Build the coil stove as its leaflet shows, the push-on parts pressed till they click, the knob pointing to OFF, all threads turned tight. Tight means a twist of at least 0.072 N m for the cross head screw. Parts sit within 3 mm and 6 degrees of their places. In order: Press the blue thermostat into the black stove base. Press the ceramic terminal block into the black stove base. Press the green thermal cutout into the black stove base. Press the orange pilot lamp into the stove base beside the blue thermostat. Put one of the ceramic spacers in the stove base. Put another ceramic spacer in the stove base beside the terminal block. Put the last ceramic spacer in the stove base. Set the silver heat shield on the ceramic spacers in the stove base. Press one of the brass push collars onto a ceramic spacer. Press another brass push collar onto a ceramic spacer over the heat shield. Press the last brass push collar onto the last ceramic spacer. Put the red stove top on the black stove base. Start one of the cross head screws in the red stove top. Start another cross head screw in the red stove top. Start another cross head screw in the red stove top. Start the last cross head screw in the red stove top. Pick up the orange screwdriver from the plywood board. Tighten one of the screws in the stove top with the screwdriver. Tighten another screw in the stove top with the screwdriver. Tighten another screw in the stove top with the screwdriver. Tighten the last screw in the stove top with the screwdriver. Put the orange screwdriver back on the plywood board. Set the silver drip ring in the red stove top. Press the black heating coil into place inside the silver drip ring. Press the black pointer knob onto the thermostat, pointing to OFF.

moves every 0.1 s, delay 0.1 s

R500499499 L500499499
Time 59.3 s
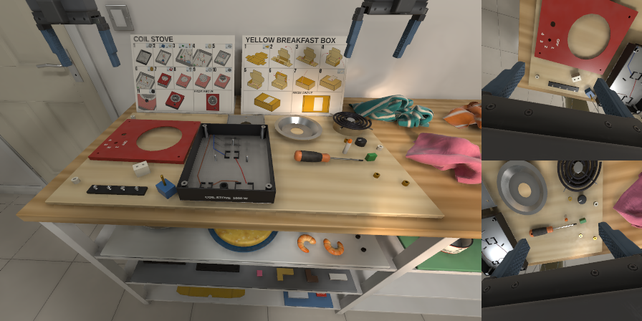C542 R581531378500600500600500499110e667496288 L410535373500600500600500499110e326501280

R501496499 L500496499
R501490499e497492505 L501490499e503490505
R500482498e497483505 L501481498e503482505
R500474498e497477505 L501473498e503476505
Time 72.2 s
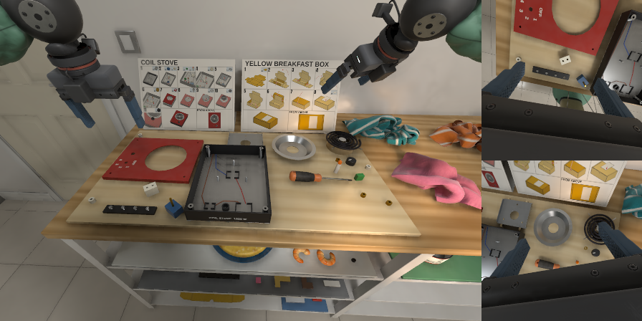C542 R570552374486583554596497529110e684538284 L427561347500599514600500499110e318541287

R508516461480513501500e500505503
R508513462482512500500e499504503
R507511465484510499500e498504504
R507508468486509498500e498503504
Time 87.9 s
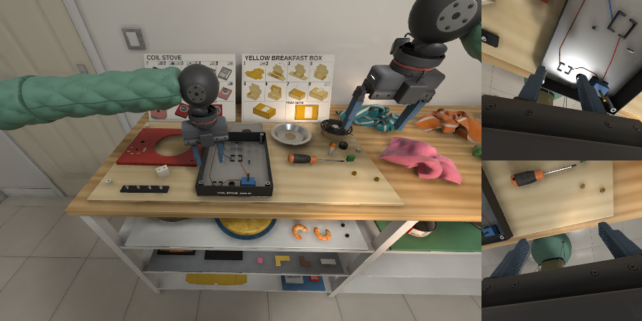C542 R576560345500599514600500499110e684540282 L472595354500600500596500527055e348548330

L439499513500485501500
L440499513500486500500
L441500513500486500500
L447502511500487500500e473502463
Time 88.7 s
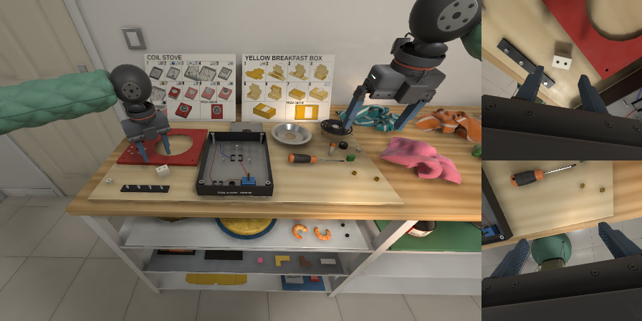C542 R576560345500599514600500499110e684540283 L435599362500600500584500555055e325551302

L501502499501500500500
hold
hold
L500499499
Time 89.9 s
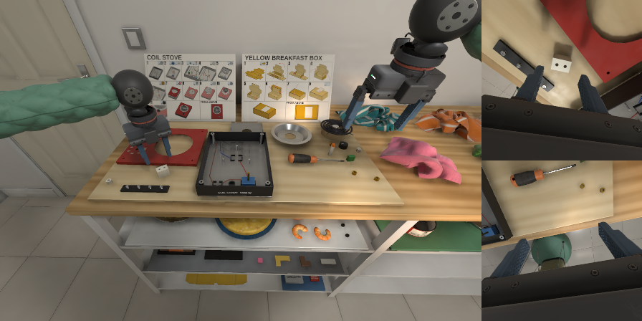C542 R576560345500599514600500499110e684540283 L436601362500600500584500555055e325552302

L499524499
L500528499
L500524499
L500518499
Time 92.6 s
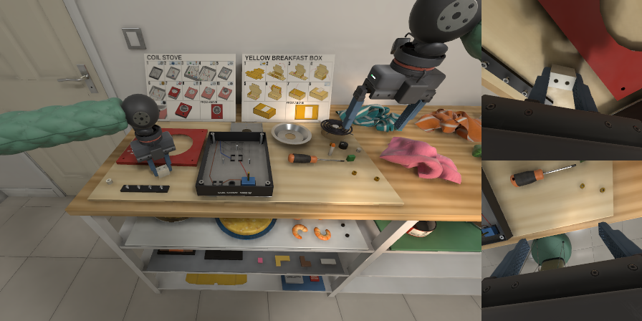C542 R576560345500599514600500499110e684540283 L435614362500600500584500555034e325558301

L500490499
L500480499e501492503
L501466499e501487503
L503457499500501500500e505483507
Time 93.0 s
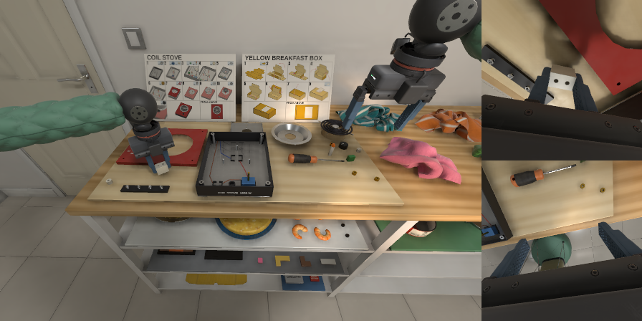C542 R576561345500599514600500499110e684540283 L435607362500600500584500555034e325555301

L516458503500504500500
L531465508500509500500
L547480513500513500500
L557492516500516500500
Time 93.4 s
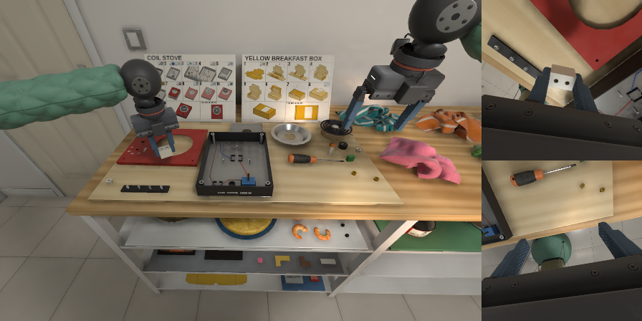C542 R576560345500599514600500499110e684540283 L447593366500600500589500545034e333549313

L563498516500517500500e551497556
L564499516500518500500e553497553
L564499515500518499500e555499549
L562499515500518499500e557501545
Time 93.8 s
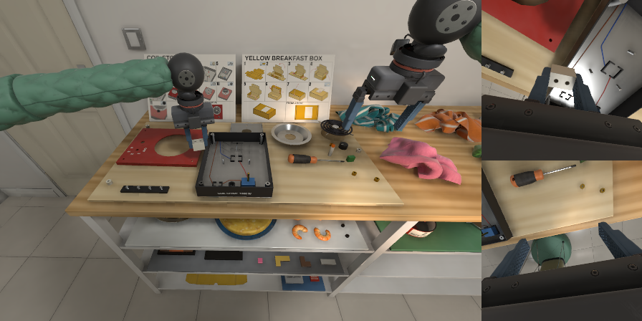C542 R576561345500599514600500499110e684540282 L473594372500600499598501521034e354548334

L557499514501517499500e553501538
L550500513501515499500
L534503509501510499500
L518506504500505500500
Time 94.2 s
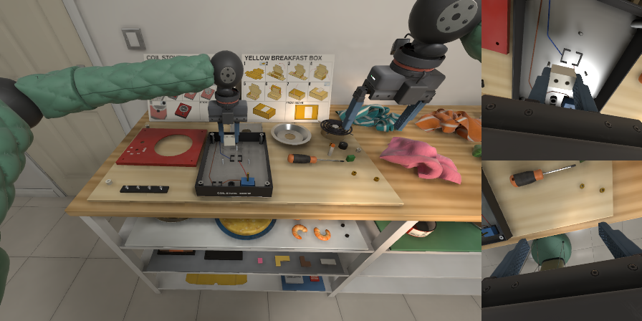C542 R576561345500599514600500499110e683540282 L494594378500600500600500500034e372548347

L506505501
hold
hold
hold
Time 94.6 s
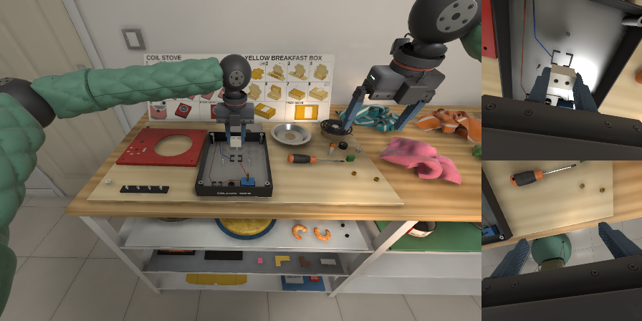C542 R576561345500599514600500499110e684540282 L496596379500600500600500498034e374549348

hold
hold
hold
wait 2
L498498499
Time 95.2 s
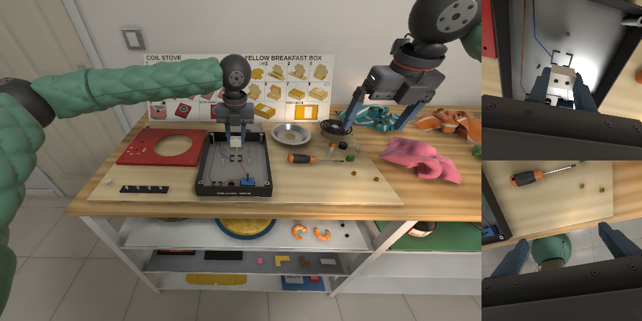C542 R576561345500599514600500499110e684540282 L496596379500600500600500499034e374549348

hold
hold
hold
L499505498
L499513498
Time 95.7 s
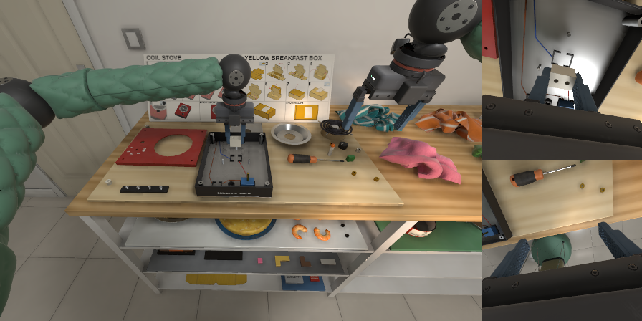C542 R576561345500599514600500499110e684540282 L496596379500600500600500499034e374549348

L499521499
L499525499
L499523499501500500500
L499517499e502509501
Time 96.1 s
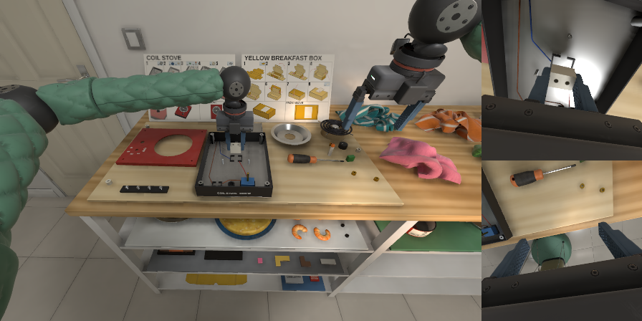C542 R576561345500599514600500499110e684540282 L496605378500600499600500499034e373554348

L499512499e502506501
L499508499
L499504499
L499501499
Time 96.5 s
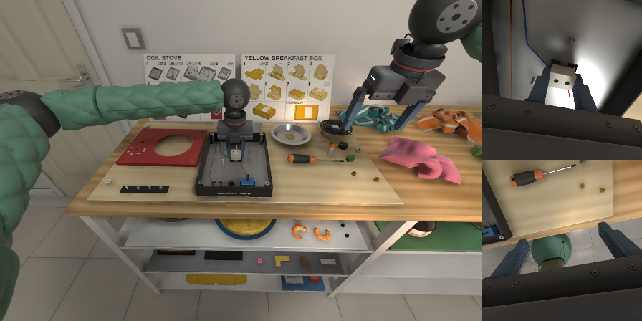C542 R576561345500599514600500499110e684540282 L496610378500600500600500498034e373556348

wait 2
L500499500
L501497500
hold
L499498499
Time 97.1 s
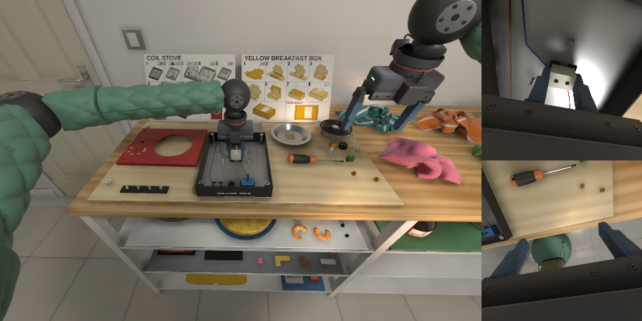C542 R576561345500599514600500499110e684540282 L496610379500600500600500498034e374556348

L498501499
L499502499
L499502499
L499502499500500500500
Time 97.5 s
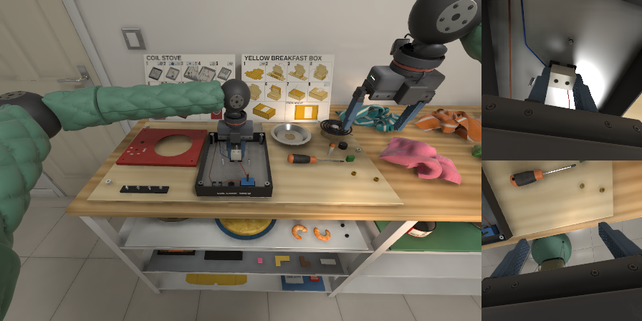C542 R576561345500599514600500499110e684540283 L496611379500600500600500499034e374556348

hold
hold
L498501498
L498500497
hold
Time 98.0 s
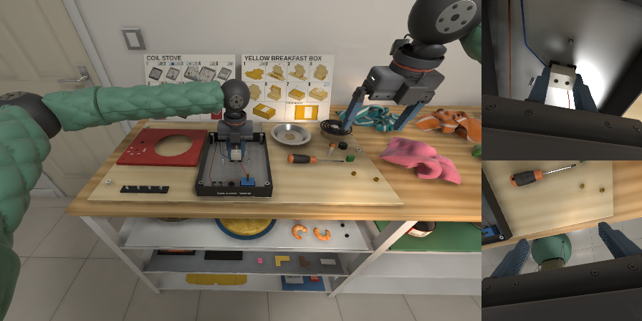C542 R576561345500599514600500499110e684540283 L496611379500600500600500499034e373556348

hold
L500498498
hold
L500498499
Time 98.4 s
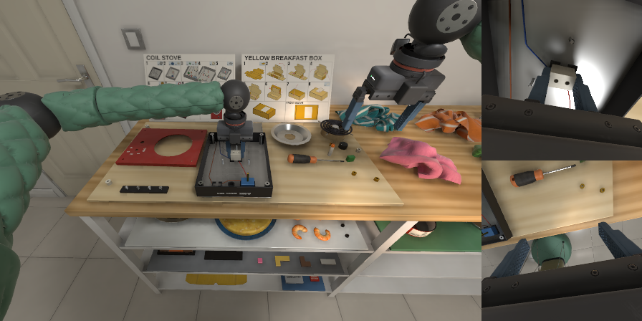C542 R576561344500599514600500499110e684540282 L496611378500600501600500499034e373556348

hold
L499498500
L498498500
L497499499
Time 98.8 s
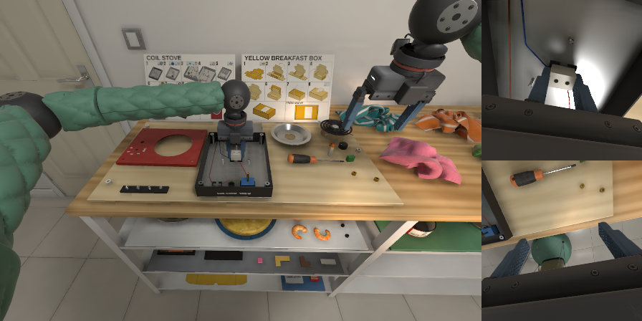C542 R576561345500599514600500499110e684540282 L496611379500600500600500499034e373556348

L498499497
hold
L499499497
L500499497
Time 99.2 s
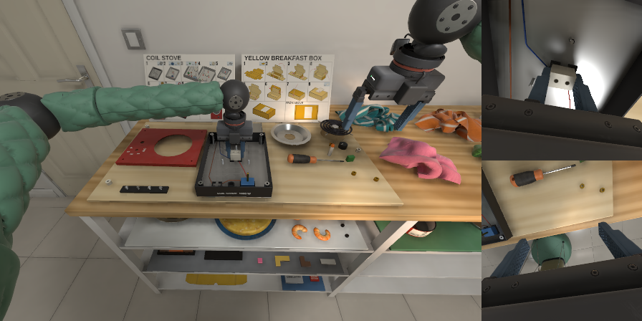C542 R576561345500599514600500499110e684540282 L496611378500600501600500499034e373556348

L501499498
L501499499
hold
L499499499
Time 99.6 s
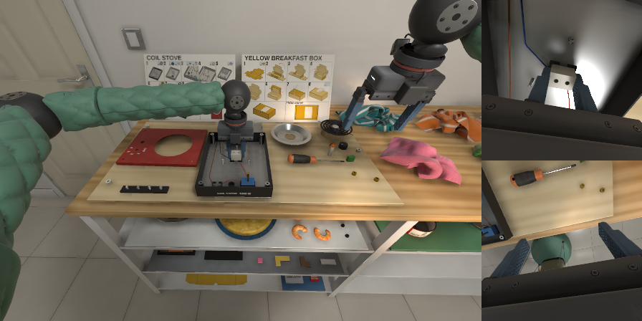C542 R576561345500599514600500499110e684540282 L496611379500600500600500498034e374556348

L498499499
hold
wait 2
L499503498
L499508498
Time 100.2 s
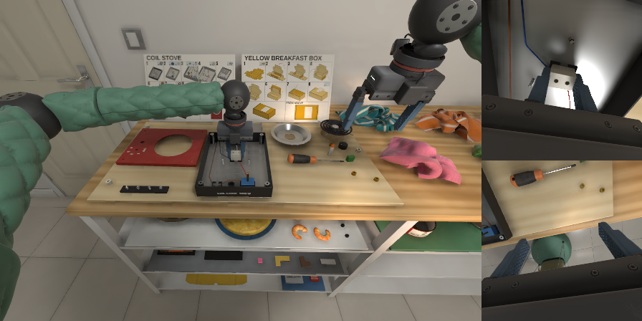C542 R576561345500599514600500499110e684540282 L496611379500600500600500499034e373557348

L499510498
L499513498
L499514498
hold
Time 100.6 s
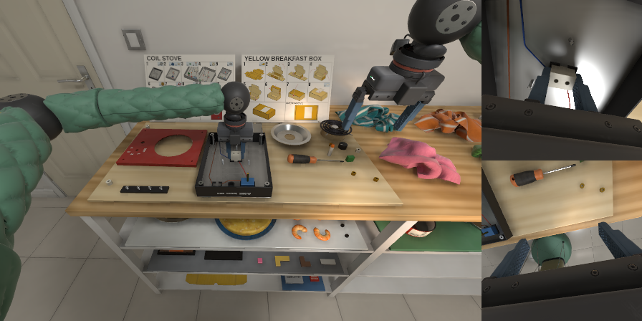C542 R576561345500599514600500499110e684541283 L496612379500600501600500499034e373558349

hold
L498510498
L498505498
L499501498
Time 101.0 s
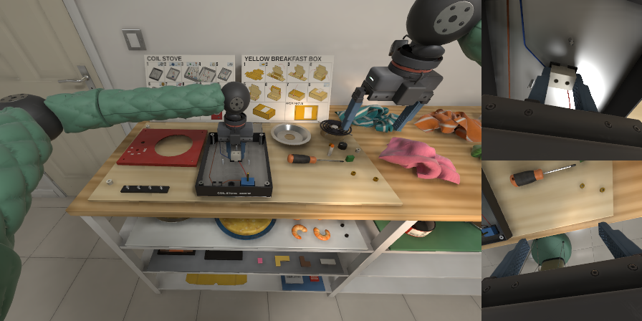C542 R576561345500599514600500499110e684541283 L496612379500600500600500499034e373558349

L499497498
hold
hold
hold
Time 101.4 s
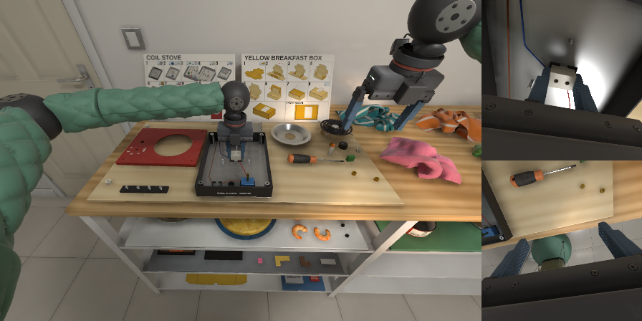C542 R576561345500599514600500499110e684540282 L496612378500600500600500499034e373557348

hold
hold
L499497498500500500510
L499497498500500500508
hold
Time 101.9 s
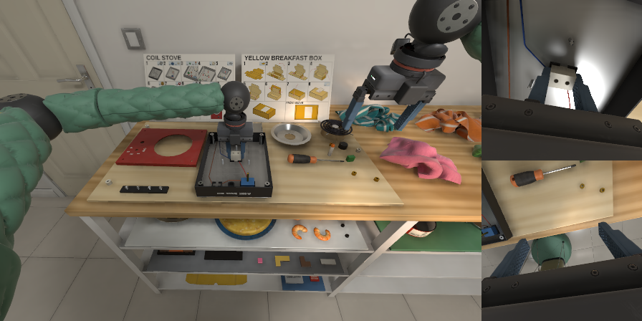C542 R576561344500599514600500499110e684540282 L496612378500600501600500499036e373557348

hold
hold
hold
L499499499
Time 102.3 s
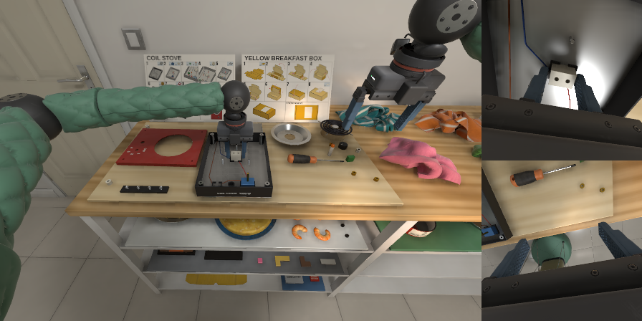C542 R576561345500599514600500499110e684540282 L496611378500600500600500499042e373557348

R499499500500501500493 L499497499e501499501
R502502503500505500500 L499491499e502494502
R505507507499510500476 L499483499
R510515514498518500500 L498471498
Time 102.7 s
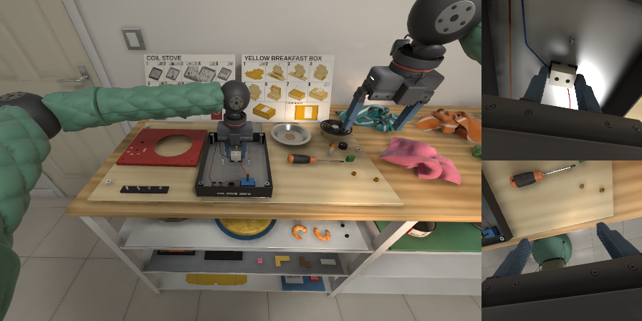C542 R577562346501599514600500494093e684541282 L496609378500600500600500499042e373554348

R515520522498526500473 L495462497
R520527529497535501500 L484459492
R524533534496542502468 L472460486501500500500
R525537538497546502500e498512507 L460465480502500499500e464485476
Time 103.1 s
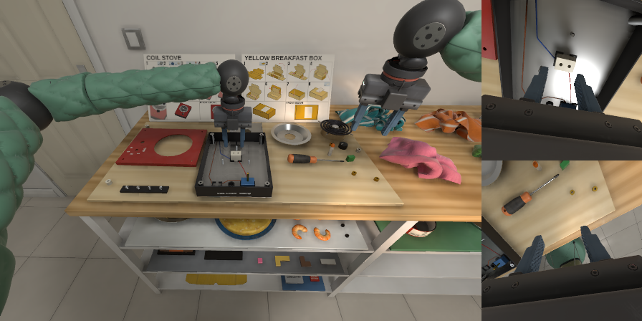C542 R584572356504600508589500454049e683545283 L491595376500600501600500499042e367547344

R525538539497547502500e498510507 L453469477503500499500
R524535537498545503500 L450473475503500500500
R523533535499542503500 L450473475503500501500
R519530528500534503500 L451472476
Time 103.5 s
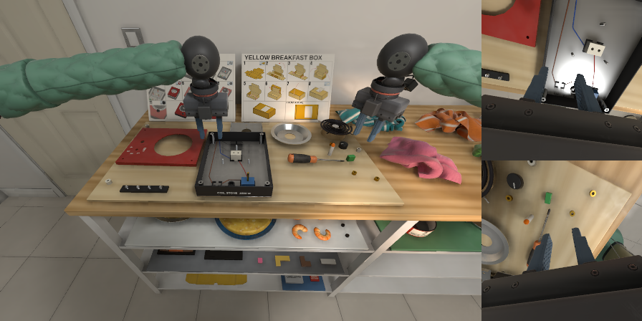C542 R595587372503600501542500409033e684549285 L473582367501600505600500499042e350542330

R513525520500524502500 L450472475502500500500
R506520510501513501500 L450473475503500500500e461494457
R501516503 L450473475503500500500e463494455
R500509500 L450472476502500500500
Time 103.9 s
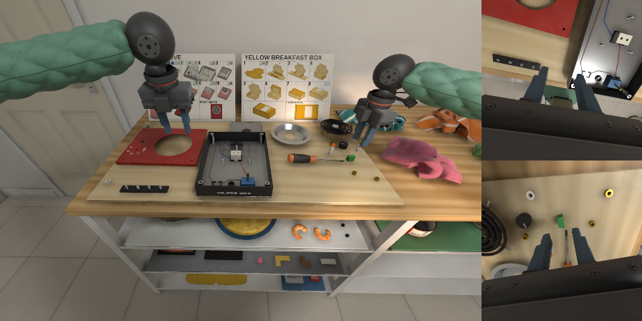C542 R600598380500600500513500401033e684553285 L453571357500600510600500499042e332539311

L450473476502500500500
L456476479502500500500
L462479481502500501500
L472484486
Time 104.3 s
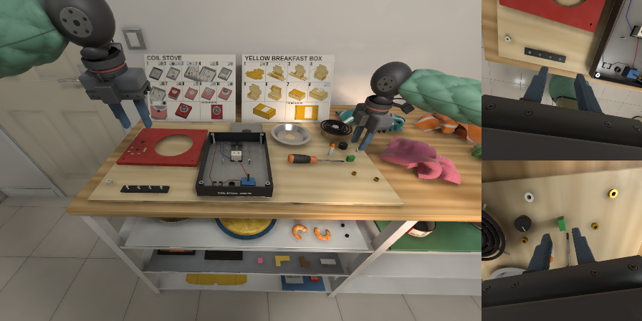C542 R600600380500600500513500401033e684553286 L434561348501599513600499498042e320540292

L481490490
L491494495500500500500
hold
hold
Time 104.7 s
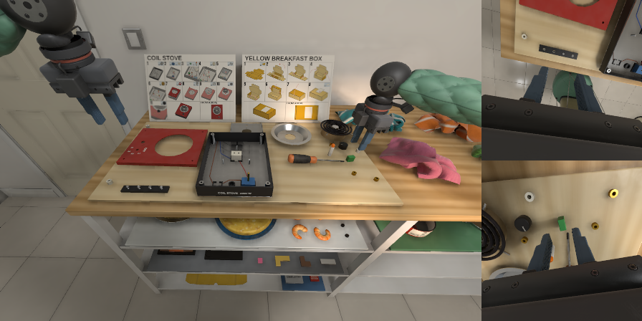C542 R600600381500600500513500401033e684553286 L427557345501599514600500498042e318540287

hold
L500499499
hold
L501499499
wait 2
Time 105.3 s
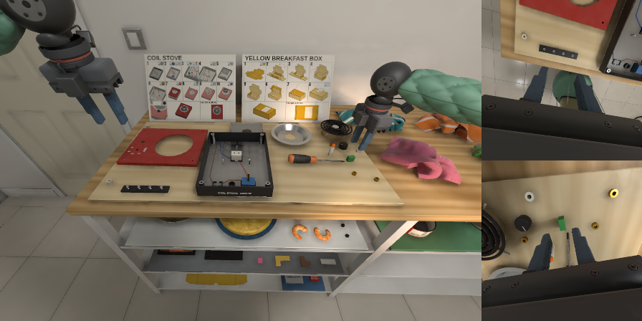C542 R600600380500600500513500401033e684553286 L427557345500599514600500498042e318540287

L500499499
hold
R499500499
R499507498
R499516498
R500524499500499500500 L500499499
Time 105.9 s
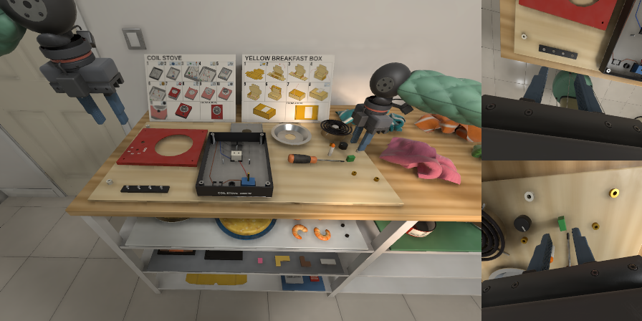C542 R600603380500600500513500401033e684554286 L427557345500599514600500498042e318540287

R500528499
R499524499
R499517499500500500500
R500508499
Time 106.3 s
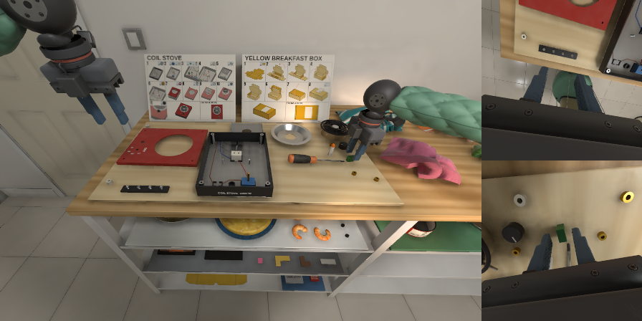C542 R600613380500600500514500401033e684558286 L427557345500599514600500498042e318540287

hold
hold
R499498499500500500467
hold
